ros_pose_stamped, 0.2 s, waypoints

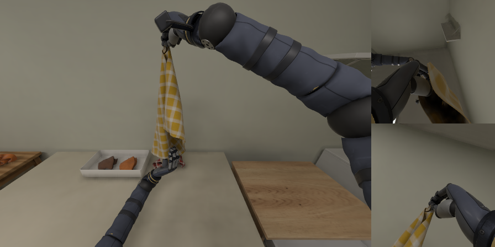R 637 64 1567, 74 45 -50, 43 26 86, 0, tips 13 52 120, 20 56 125, 4 58 126, -13 51 122, -27 53 110. L 632 66 1144, 44 -12 89, 28 96 0, 0, tips 17 -45 122, 24 -56 125, 4 -57 124, -13 -52 122, -28 -54 109. Base. Head 0 25. Camera 151 0 1508, 90 0 -43, 0 -100 0
right_pose: {position: {x: 0.6369, y: 0.0641, z: 1.5665}, orientation: {x: 0.428, y: 0.754, z: 0.435, w: 0.244}}
right_gripper: {position: 0.0000}
right_thumb: {thumb_x: 0.0129, thumb_y: 0.0516, thumb_z: 0.1197}
right_index: {index_x: 0.0205, index_y: 0.0557, index_z: 0.1251}
right_middle: {middle_x: 0.0037, middle_y: 0.0577, middle_z: 0.1257}
right_ring: {ring_x: -0.0125, ring_y: 0.0507, ring_z: 0.1215}
right_little: {little_x: -0.0275, little_y: 0.0533, little_z: 0.1096}
left_pose: {position: {x: 0.6322, y: 0.0661, z: 1.1438}, orientation: {x: 0.032, y: 0.235, z: -0.136, w: 0.962}}
left_gripper: {position: 0.0000}
left_thumb: {thumb_x: 0.0175, thumb_y: -0.0453, thumb_z: 0.1216}
left_index: {index_x: 0.0241, index_y: -0.0564, index_z: 0.1246}
left_middle: {middle_x: 0.0041, middle_y: -0.0572, middle_z: 0.1244}
left_ring: {ring_x: -0.0126, ring_y: -0.0521, ring_z: 0.1216}
left_little: {little_x: -0.0278, little_y: -0.0542, little_z: 0.1093}
base: {forward: 0.0000, left: 0.0000, turn_left: 0.000}
head: {pan: -0.001, tilt: 0.438}

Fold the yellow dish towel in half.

right_pose: {position: {x: 0.6269, y: 0.0642, z: 1.5716}, orientation: {x: 0.425, y: 0.753, z: 0.437, w: 0.247}}
right_thumb: {thumb_x: 0.0199, thumb_y: 0.0759, thumb_z: 0.1044}
right_index: {index_x: 0.0196, index_y: 0.0356, index_z: 0.1148}
right_middle: {middle_x: 0.0045, middle_y: 0.0456, middle_z: 0.1199}
right_little: {little_x: -0.0275, little_y: 0.0532, little_z: 0.1096}
left_pose: {position: {x: 0.6256, y: 0.0659, z: 1.1480}, orientation: {x: 0.032, y: 0.232, z: -0.136, w: 0.963}}
left_thumb: {thumb_x: 0.0200, thumb_y: -0.0751, thumb_z: 0.1036}
left_index: {index_x: 0.0195, index_y: -0.0366, index_z: 0.1154}
left_middle: {middle_x: 0.0045, middle_y: -0.0481, middle_z: 0.1200}
left_ring: {ring_x: -0.0126, ring_y: -0.0520, ring_z: 0.1217}
left_little: {little_x: -0.0277, little_y: -0.0541, little_z: 0.1093}
head: {pan: -0.001, tilt: 0.439}
